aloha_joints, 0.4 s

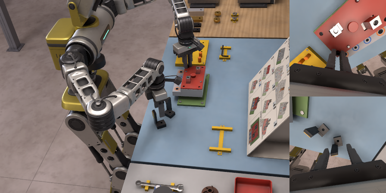R joints 87 56 -89 125 -93 90 39, 355 -195 970, 0 0 -100, 51 -86 0, 50. L joints 97 33 -101 103 -86 82 -161, 426 106 969, 0 0 -100, -77 -63 0, 12. Torso joints 437. Base. Camera 670 -1291 2017, -24 72 -65, 97 22 -12
[1.690, 0.573, -1.760, 1.806, -1.502, 1.428, -2.808, 0.11, 1.510, 0.974, -1.546, 2.181, -1.615, 1.570, 0.676, 0.46, 0.437, 0.000, 0.000, 0.000]

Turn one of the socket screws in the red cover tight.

[1.688, 0.574, -1.758, 1.806, -1.503, 1.429, -2.865, 0.25, 1.510, 0.974, -1.546, 2.181, -1.615, 1.570, 0.676, 0.46, 0.437, 0.000, 0.000, 0.000]
